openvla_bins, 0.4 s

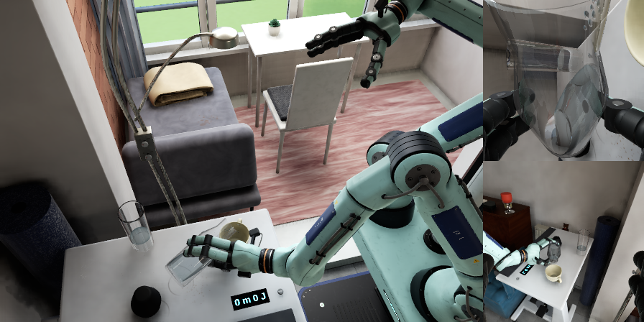R 243 -243 930, -74 66 -9, -59 -59 54, 152, tips 0 -92 177, 15 90 178, -15 90 178. L -112 248 996, -93 1 37, 31 56 77, 65, tips 0 45 176, 15 -41 178, -15 -44 178. Camera 1000, 0 -67 -74

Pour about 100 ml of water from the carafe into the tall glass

128 128 128 128 128 128 255 128 128 128 128 128 128 128 128 128 126 129 126 111 111 141 84 128 128 128 128 128 128 128 128 128
